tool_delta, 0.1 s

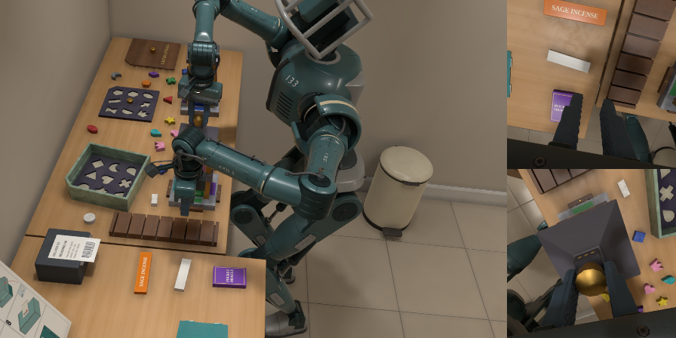R -43 936 1213, 0 100 0, -98 0 21, 29. L -52 1005 944, 0 100 1, 3 -1 100, 21. Base. Camera 1223, 8 67 74, 99 -12 0

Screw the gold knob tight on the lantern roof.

R500500501500499555471 L500500500 B500500500
